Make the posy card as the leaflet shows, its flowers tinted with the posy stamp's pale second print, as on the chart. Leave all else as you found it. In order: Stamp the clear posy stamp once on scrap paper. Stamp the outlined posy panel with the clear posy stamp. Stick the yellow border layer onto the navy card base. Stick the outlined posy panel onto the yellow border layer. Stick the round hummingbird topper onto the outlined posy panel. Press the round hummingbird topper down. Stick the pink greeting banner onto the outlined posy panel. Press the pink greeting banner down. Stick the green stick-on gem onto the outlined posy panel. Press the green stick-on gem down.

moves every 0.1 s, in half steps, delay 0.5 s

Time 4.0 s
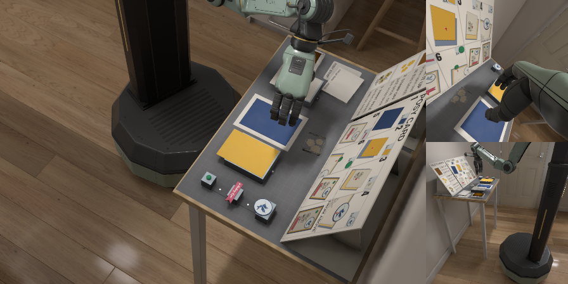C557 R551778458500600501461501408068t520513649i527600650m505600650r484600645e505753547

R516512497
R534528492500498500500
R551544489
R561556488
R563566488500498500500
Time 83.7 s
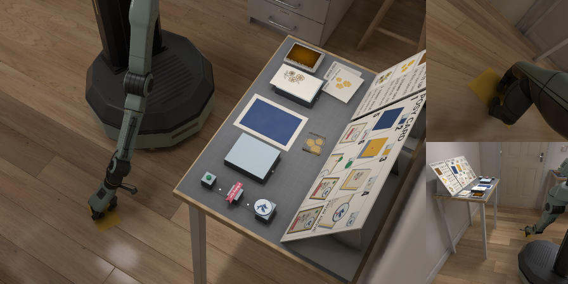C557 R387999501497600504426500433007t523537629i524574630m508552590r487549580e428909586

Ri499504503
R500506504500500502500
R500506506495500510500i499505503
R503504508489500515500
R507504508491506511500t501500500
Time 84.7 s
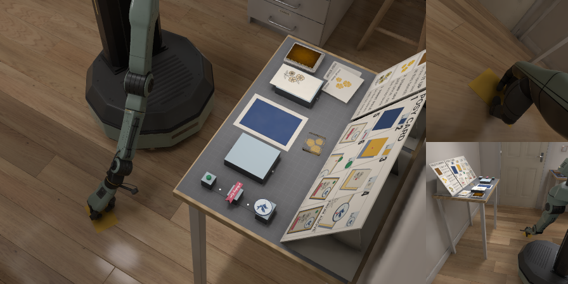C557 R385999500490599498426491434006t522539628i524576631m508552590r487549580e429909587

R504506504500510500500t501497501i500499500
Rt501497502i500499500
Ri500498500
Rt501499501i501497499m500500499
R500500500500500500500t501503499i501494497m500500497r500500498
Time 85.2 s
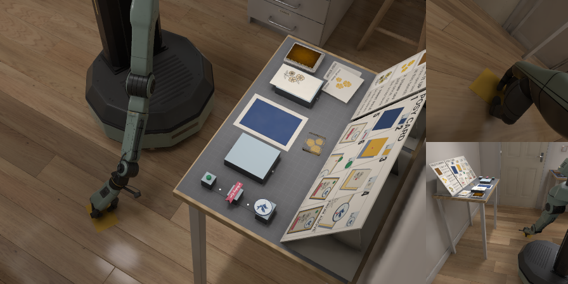C557 R387999501488599498417489445008t522538628i523578632m508552590r487549580e431908584

Rt501506498i501492496m500499496r500500496
Ri501493497m500500496
Rm500500496r500500496
R500500500t500502500m500500496r500500497
Ri500501500r500500497
R502502502t500494503i499506501m500500501r500500501
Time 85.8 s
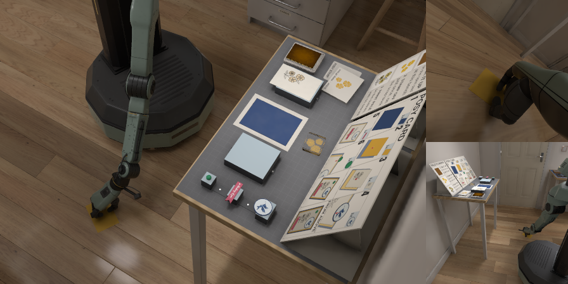C557 R387999501488599498416489448007t522538628i524575631m508552589r487549579e431907583

R502502504502500500500t500486502i498515502m500500505r500500504
R502502504t499481502i497519502m500500506r500500506
Rt499484502m500501505r500500505
Rt499487502i499507500m500501503
Rt500489501
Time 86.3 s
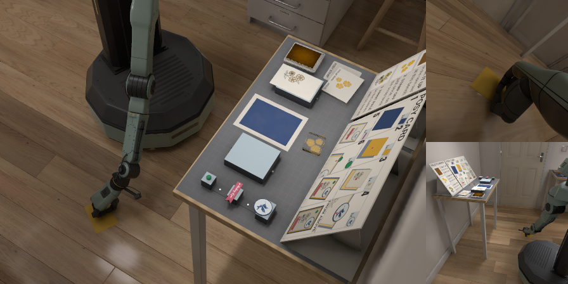C557 R387999501488599498416489448000t523544626i525568628m508552582r487549573e431907583

Rt500490501i500501500
R500506506t501491501
Rt500493501
hold
Rt500496501
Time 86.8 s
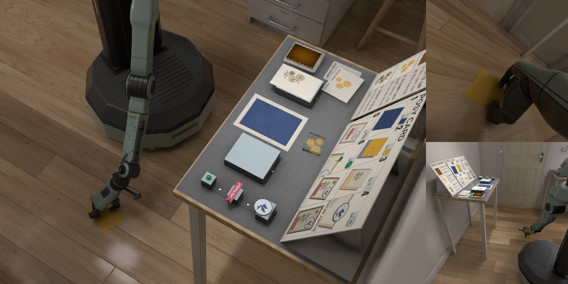C557 R387999501489599498416489447025t522527628i522589630m508552589r487548580e431907582

Rt500497501
hold
Rt503497500
Rt504498500
hold
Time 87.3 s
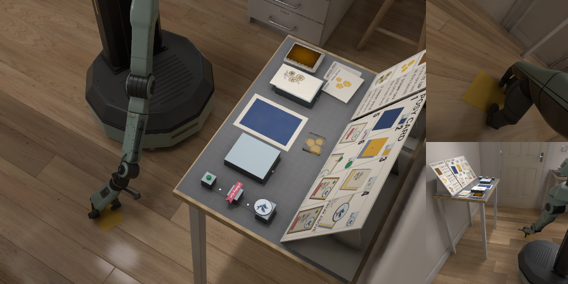C557 R387999500489599499416490447032t521520628i522590630m508553590r487548580e431907582

Rt503498500
Rt504499500
hold
Rt505499501
Rt503497506i499502504
R502504506t501496507i499503506
R502502506t502495508
R503504510t501495506
R503504510
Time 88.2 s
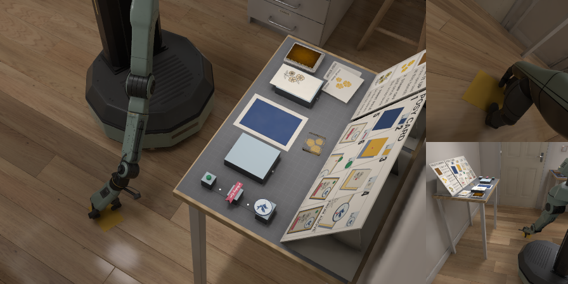C557 R387999501489599499416490447031t522521628i522590630m508553590r487548580e431907583

hold
Rt499493503
Rt498493503
hold
R501510510502502500500t499492502
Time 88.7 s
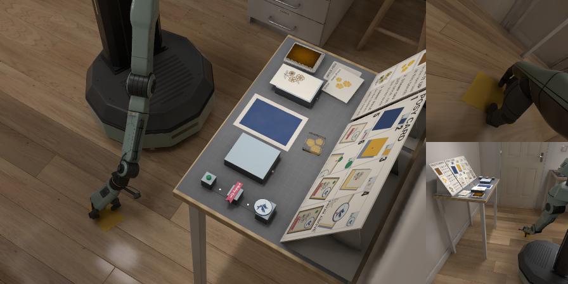C557 R387999500489599499416490447032t522522633i521593636m508553590r487548580e431908584

R499508510507502491500
R497504508511502483500t499491501
R496504504513502481500
R498502500511500481500t500495500
Rt501501499i500501500
R500502502504500496500t501505499
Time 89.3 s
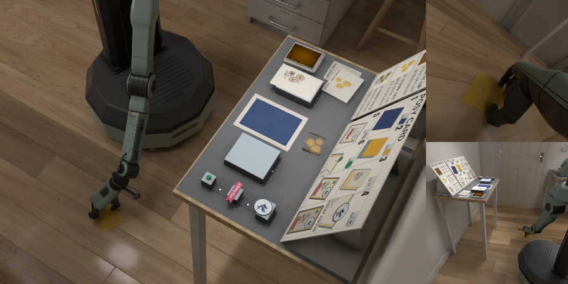C557 R387999500489599499415490448032t521522634i521593636m508553590r487548580e431908584

Ri500501501
R500504502t500503500
hold
Ri500502501
Rt501502497i501499497
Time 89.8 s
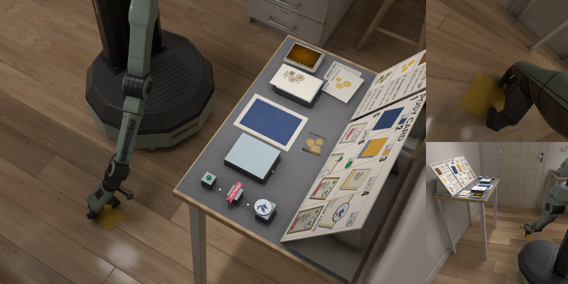C557 R387999501504600508415508449039t521515635i521593635m508553590r487548580e428906582

R502510504t501505494i501495495
R502512502t501508495i501492496
R500510500t501510497i501491498
Rt500508499i501490500
R500506502i501489500
R500506502t500504500i501489501
Rt501506500i501494501
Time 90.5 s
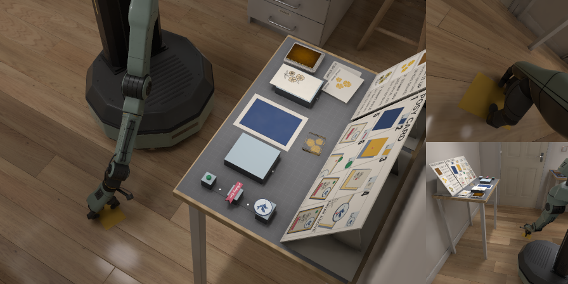C557 R387999501504600509415508449031t521522632i522590632m508553590r487548580e427906581

R502506504t501508500i501496501
Rt500508500i500497501
Rt500497499i500499500
Rt501501498i501494498m500500498r500500497
Rt501507495i502489495m500499496r500500496
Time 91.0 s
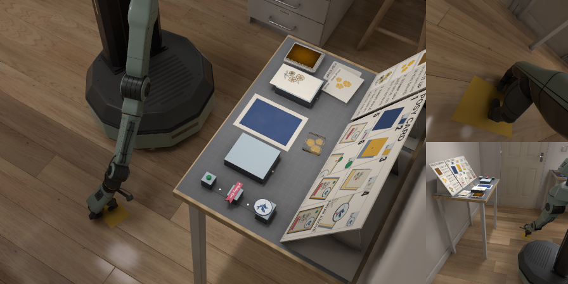C557 R387999501504600509415508449012t522533629i524575630m508553590r487548580e426904578

Rt501512494i502487494
R500502500t501511496m500500496r500500496
Rt501508498i501496499m500500496
R500500500t499499503i498508505m500500503r500500504
Rt499497503i498509504m500499504
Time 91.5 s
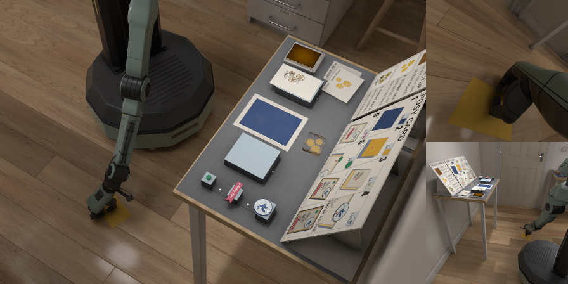C557 R387999501504600509415508449004t523538628i525569629m508553589r487549579e426904578

Rm500501506
Ri499507503m500501502
R500504502500500500500i499506504m500501502
hold
Ri498506504
